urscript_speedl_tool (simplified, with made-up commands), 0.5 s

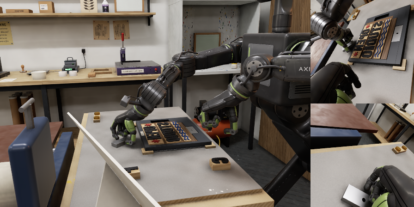R -122 371 863, -15 98 -10, -73 -4 68, 23, tips 16 21 106, 17 73 108, 7 43 74, -10 40 66, -22 39 59. L 172 280 708, 0 100 0, 82 0 -57, 21, tips 16 -22 107, 17 -71 108, 6 -44 74, -10 -40 66, -21 -39 59. Base. Camera 386, 0 26 97, 100 2 0

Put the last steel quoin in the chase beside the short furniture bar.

right: speedl(in_tool([0.000, 0.000, 0.003, 0.00, 0.00, 0.00]), a=5)
right: rq_move(229)
right: set_thumb([0.004, 0.022, 0.000])
right: set_index([0.002, -0.017, 0.000])
right: set_middle([-0.002, 0.000, 0.001])
right: set_ring([0.000, 0.002, 0.001])
right: set_little([0.002, 0.000, 0.000])
left: speedl(in_tool([0.000, 0.000, 0.000, 0.00, 0.00, 0.00]), a=5)
left: rq_move(198)
left: set_thumb([0.000, 0.000, 0.000])
left: set_index([0.000, 0.000, 0.000])
left: set_middle([0.000, 0.000, 0.000])
left: set_ring([0.000, 0.000, 0.000])
left: set_little([0.000, 0.000, 0.000])
set_base([0.000, 0.000, 0.000])
